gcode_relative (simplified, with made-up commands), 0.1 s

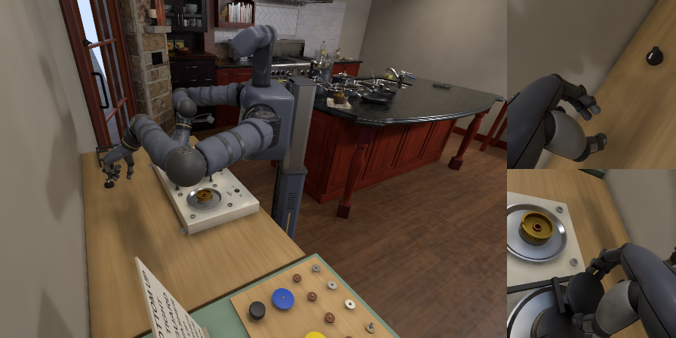R 353 94 132, 0 0 -100, 32 95 0, 55, tips 15 12 125, 24 82 125, 6 82 125, -10 42 56, -22 42 51. L 554 178 140, 0 0 -100, -100 6 0, 26, tips 15 -27 124, 23 -68 126, 6 -67 125, -10 -40 67, -22 -39 60. Base. Camera 224 1011 645, -14 -85 -50, -99 13 5

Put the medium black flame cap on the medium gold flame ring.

T1 G91 G1 X-13.2 Y19.3 Z-0.9 A0.0 B0.0 C-0.6 S40.4
T2 G91 G1 X0.0 Y0.0 Z0.0 A0.0 B0.0 C0.0 S25.8
